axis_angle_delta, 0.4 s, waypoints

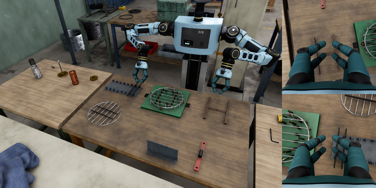R 458 -296 113, 54 5 -84, 9 -100 0, 15, tips 19 -16 131, 19 16 131, -19 16 131, -19 -16 131. L 491 213 165, 51 -12 -85, -22 -98 0, 14, tips 19 15 131, 19 -15 131, -19 -15 131, -19 15 131. Base. Camera 1482 167 871, -72 -32 -61, -37 93 -6

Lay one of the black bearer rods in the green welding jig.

right position: 0.7 -3.8 -2.2; rotation: -0.01 0.01 -1.00 8.6; gripper: 1.5; thumb: 0.0 0.1 0.0; index: 0.0 0.0 0.0; middle: 0.0 0.0 0.0; ring: 0.0 0.0 0.0
left gripper: 1.4; thumb: 0.0 0.0 0.0; index: 0.0 0.0 0.0; middle: 0.0 0.0 0.0; ring: 0.0 -0.1 0.0
base: 0.0 0.0 0.0
